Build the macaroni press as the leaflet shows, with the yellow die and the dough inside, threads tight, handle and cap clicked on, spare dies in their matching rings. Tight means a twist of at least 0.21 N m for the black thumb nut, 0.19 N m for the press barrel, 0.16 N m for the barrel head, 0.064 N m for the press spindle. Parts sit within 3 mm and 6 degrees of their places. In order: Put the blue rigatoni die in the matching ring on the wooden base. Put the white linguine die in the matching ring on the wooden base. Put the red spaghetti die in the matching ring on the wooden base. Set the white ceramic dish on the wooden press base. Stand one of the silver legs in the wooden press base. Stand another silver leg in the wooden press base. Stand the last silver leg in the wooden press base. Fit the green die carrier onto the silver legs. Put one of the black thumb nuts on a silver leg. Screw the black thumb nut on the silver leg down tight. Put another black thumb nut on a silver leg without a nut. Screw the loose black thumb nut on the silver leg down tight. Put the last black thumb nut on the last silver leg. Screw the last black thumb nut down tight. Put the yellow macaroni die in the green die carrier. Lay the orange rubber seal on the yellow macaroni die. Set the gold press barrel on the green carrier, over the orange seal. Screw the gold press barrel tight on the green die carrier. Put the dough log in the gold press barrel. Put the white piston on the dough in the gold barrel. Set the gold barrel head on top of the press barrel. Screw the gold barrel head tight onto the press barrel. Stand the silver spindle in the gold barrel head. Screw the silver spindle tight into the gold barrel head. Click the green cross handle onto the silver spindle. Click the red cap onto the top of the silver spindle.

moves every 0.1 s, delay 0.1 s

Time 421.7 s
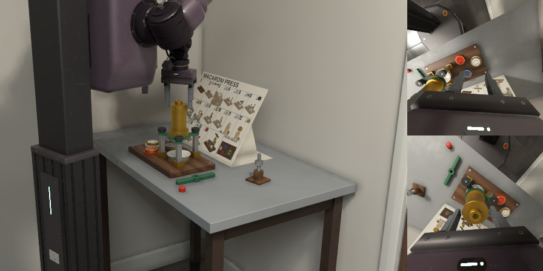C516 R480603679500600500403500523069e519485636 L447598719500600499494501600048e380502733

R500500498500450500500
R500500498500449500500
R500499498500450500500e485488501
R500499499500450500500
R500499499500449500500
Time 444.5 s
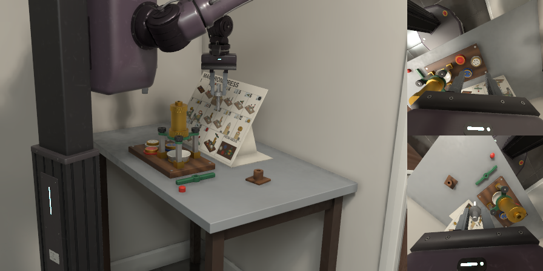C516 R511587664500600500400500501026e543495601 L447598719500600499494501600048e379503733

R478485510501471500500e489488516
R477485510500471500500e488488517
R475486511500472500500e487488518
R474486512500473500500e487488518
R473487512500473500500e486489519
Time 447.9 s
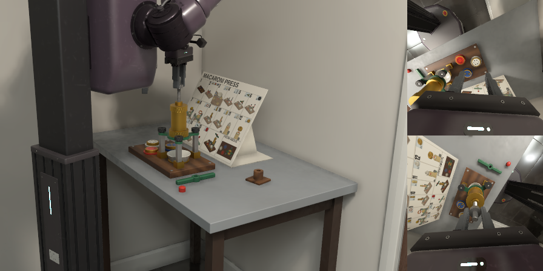C516 R480585679500600501454500411026e526486627 L447598719500600499494501600048e379503733

R500502499
hold
hold
R500500499500521501500
R500500499500543501500e505509502
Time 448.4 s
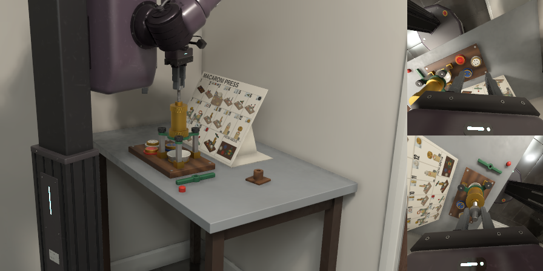C516 R480586680499600501450500413026e526487628 L447598719500600499494501600048e379503733

R500500499500550500500
R500500499500551500500
R500500499500550501500
R500500499499550501500e504510503
R500500499499551501500e500502501
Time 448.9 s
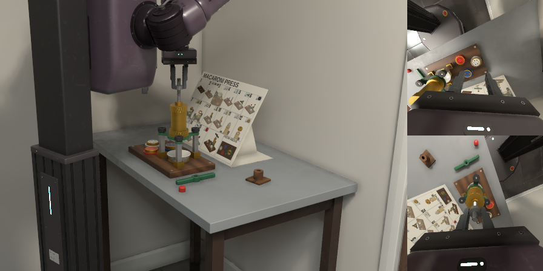C516 R480586680500600501401500489026e530492629 L447598719500600499494501600048e379503733

R500500499500551501500e499498499
R500500499500551501500
R500500499500550501500e501502501
R500500499500550501500e499498500
R500500499500551501500
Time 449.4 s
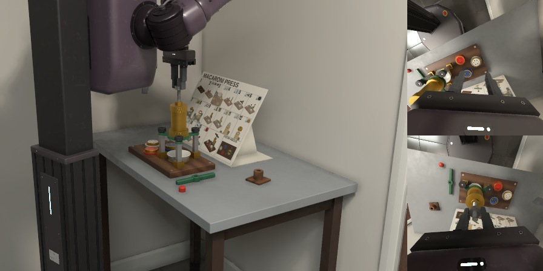C516 R480586680500600500434500575026e530493630 L447598719500600499494501600048e379503733

R500500499500551501500e500501500
R500500499500550501500e498497499
R500500499500550500500
R500500499500551500500e502502500
R501500499500551501500e499498499
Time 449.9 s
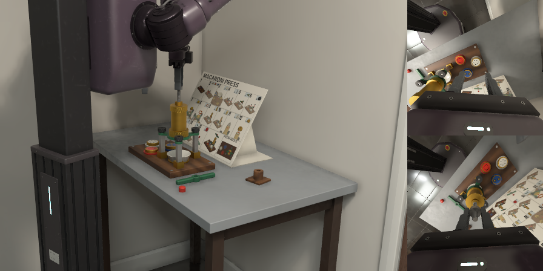C516 R479586680500600500524500597026e530493630 L447598719500600499494501600048e379503733

R501500499500550500500
R501499499500550500500e501501500
R501499499500551500500e499497499
R501499498500551500500
R501500498500547500512e503507502
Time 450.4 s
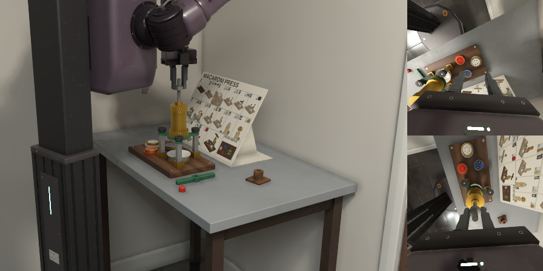C516 R480587680500600500593500536026e529493630 L447598719500600499494501600048e379503733

R501500499500529500500
R501499499500510500500
hold
hold
R500500498
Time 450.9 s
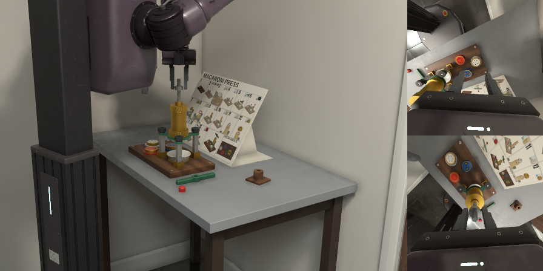C516 R480587680500600500600500500038e530495630 L447598719500600499494501600048e379503733

R499500498500496500500
R499499498500478500500
R500499498500459500500e496492498
R500499498500451500500
R500500498500450500500e494490499
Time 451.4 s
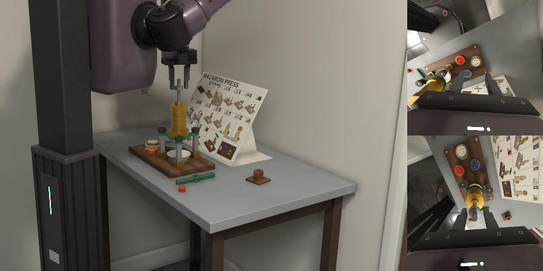C516 R480587680500600500591500541038e529493630 L447598719500600499494501600048e379503733

R500499499500449500500
R500499499500450500500
R500499499501450500500e494490497
R500500498501449500500
R500499498500449500500e492489498
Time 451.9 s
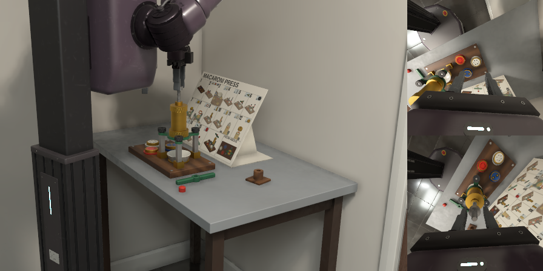C516 R480587680500600500519500598038e526487629 L447598719500600499494501600048e379503733

R500499498500450500500
R500499499500450500500
R500500499500449500500e491489498
R500499498500449500500
R500499498500449500500
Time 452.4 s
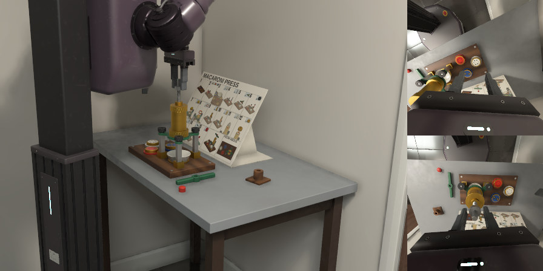C516 R480587680500600500430500571038e522481627 L447598719500600499494501600048e379503733

R500499498500450500500e490489498
R500499499501450501500
R500500499501449501500
R500500498500449500500e487490499
R500499498500450500500
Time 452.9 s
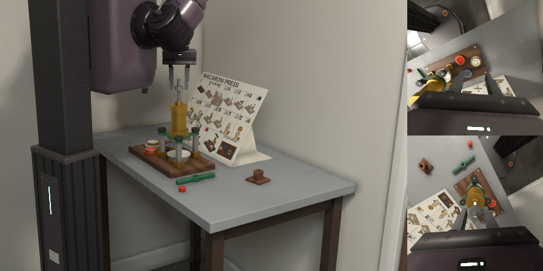C516 R480587680499600500401500483038e517476626 L447598719500600499494501600048e379503733

R500499499500450500500
R500499498500449500500e486490499
R500499499501449500500
R500499498501450500500
R500499498500450500500
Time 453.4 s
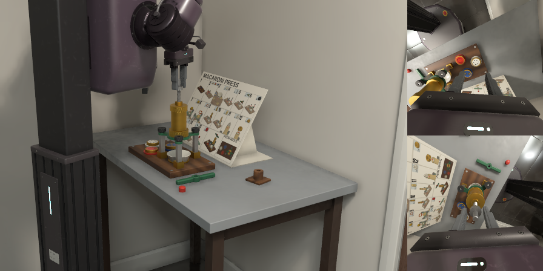C516 R480586680500600500458500409038e509470624 L447598719500600499494501600048e379503733

R501499499500449500500
R500500499500450500500e494498501
R500500498500450500500
R500499499500453500500
R500499499500471500500
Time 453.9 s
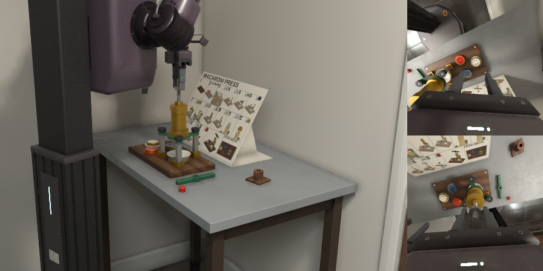C516 R480586680500600500549500413038e504467624 L447598719500600499494501600048e379503733

R500499498500490500500
hold
R500500499500500500463
R500500499
hold
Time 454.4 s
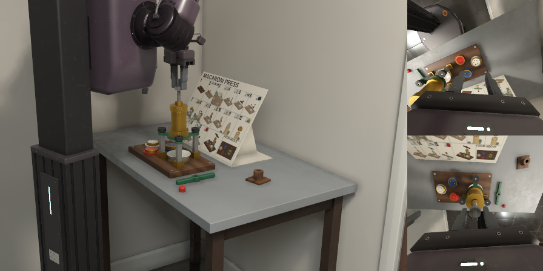C516 R480586680500600500564500423038e501466623 L447598719500600499494501600048e379503733

hold
hold
hold
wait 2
R500499498500521500500
R500499498500543500500
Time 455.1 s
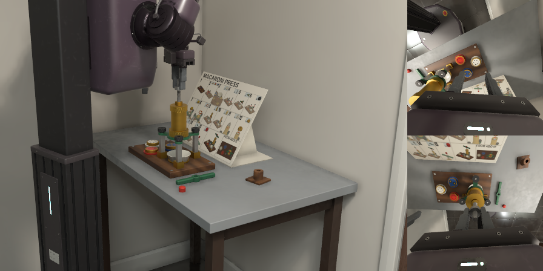C516 R480586680500600500563500423026e501466623 L447598719500600499494501600048e379503733

R500499499500551500500
R500499499500551500500e514509503
R500499499501550500500
R500499499501550500500
R500499499500551500500
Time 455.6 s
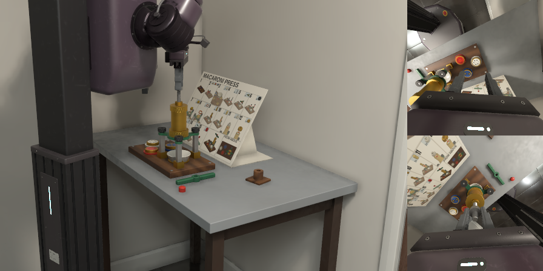C516 R480587679500600500480500402026e509470624 L447598719500600499494501600048e379503732

R500499499500551500500e512509503
R500499499501551500500
R500499499501550500500
R500499499500550500500
R500499499500551500500e510510503
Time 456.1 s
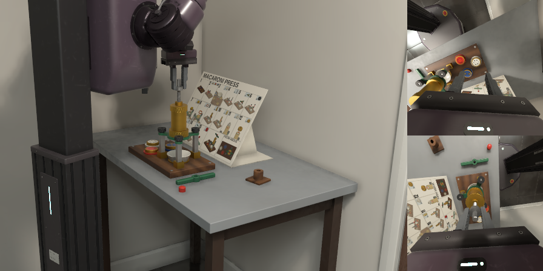C516 R480587679500600500408500461026e517476626 L447598719500600499494501600048e379503733

R500499499500551500500
R501499499500551500500
R501499499500550500500e508510503
R501499499500550500500
R501499499500551500500
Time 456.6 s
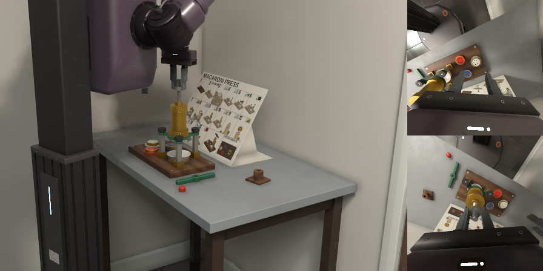C516 R479587679499600500415500553026e522482627 L447598719500600499494501600048e379503733

R501499499500551500500
R501499499500551500500e505509503
R501499499500550500500
R501499499500550500500
R501499499500551500500
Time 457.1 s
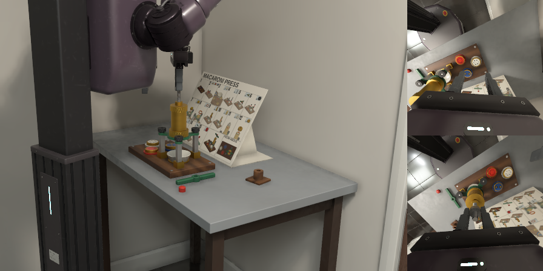C516 R479587680500600500495500600026e527488629 L447598719500600499494501600048e379503733

R501499499500551500500e504509503
R501499499500551500500
R501499498500551500500
R501499498500551500500e501502501
R501499498499550500500e497496500
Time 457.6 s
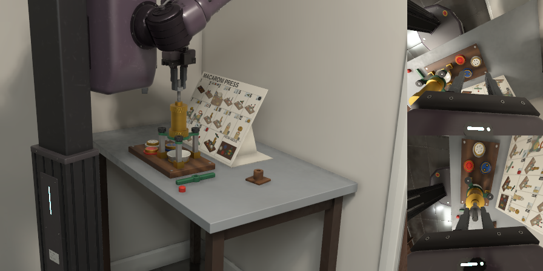C516 R479587680500600500579500561026e530494630 L447598719500600499494501600048e379503733

R501499498500547500512
R501499498500529500500
hold
R500499498500501500500
hold
